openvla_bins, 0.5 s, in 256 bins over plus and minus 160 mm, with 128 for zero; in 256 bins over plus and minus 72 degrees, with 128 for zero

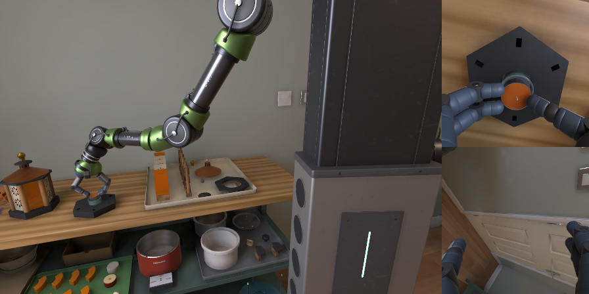R 558 -92 1088, 10 27 96, 3 -96 27, 126, tips 0 -75 146, 12 74 147, -12 74 147. L -493 189 938, 4 96 28, -94 13 -31, 25, tips 0 21 130, 12 -21 131, -12 -21 131. Base. Camera 487, -3 -96 -29

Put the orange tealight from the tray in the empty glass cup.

128 128 128 128 128 128 255 128 128 128 128 128 128 128 128 128 128 131 129 128 128 128 58 128 133 130 128 123 129 128 124 128 128 128 128
